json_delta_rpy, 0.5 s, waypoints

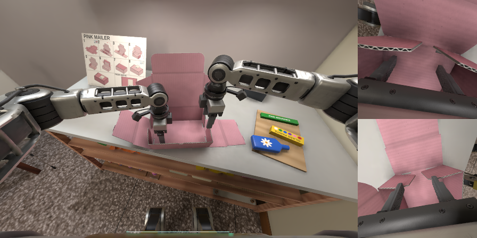R 439 -118 94, 1 0 -100, -100 -4 -1, 61. L 426 72 15, 0 1 -100, 100 7 0, 88. Base. Head 0 49. Camera 115 0 459, 66 0 -75, 0 -100 0

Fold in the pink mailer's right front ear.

{"right": {"position": {"x": 0.6, "y": 9.2, "z": -25.0}, "rotation": {"roll": 0.1, "pitch": 0.8, "yaw": -0.3}, "grip": 0.21}, "left": {"position": {"x": -0.1, "y": 0.5, "z": -14.0}, "rotation": {"roll": 0.3, "pitch": 0.6, "yaw": 0.0}, "grip": 0.81}, "base": {"forward": 0.1, "left": 0.0, "turn_left": 0.0}}
